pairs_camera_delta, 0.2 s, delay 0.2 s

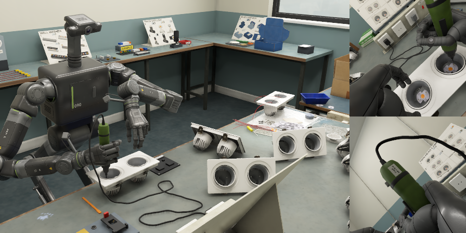R -204 100 1358, 86 -32 39, 41 -1 -91, 0, tips 20 35 120, 19 44 117, 6 45 79, -10 40 76, -24 40 70. L -170 107 1481, -8 94 33, -50 -32 80, 57, tips 15 -10 125, 23 -82 125, 6 -83 125, -10 -40 66, -21 -39 60. Base. Camera 1572, 1 -93 -37

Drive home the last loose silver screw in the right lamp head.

R: position x=+0 y=-1 z=+0 rotation rx=-0.2 ry=-0.2 rz=+0.4 thumb thumb_x=+0 thumb_y=+24 thumb_z=-9 index index_x=+2 index_y=-9 index_z=-5 middle middle_x=+0 middle_y=-2 middle_z=-5 ring ring_x=+0 ring_y=+1 ring_z=-9 little little_x=+3 little_y=-1 little_z=-11 | L: position x=+0 y=+0 z=+0 grip=+1 thumb thumb_x=+0 thumb_y=+0 thumb_z=+0 index index_x=+0 index_y=+0 index_z=+0 middle middle_x=+0 middle_y=+0 middle_z=+0 ring ring_x=+0 ring_y=+0 ring_z=+0 little little_x=+0 little_y=+0 little_z=+0 | base forward=+0 left=+0 turn_left=+0.0
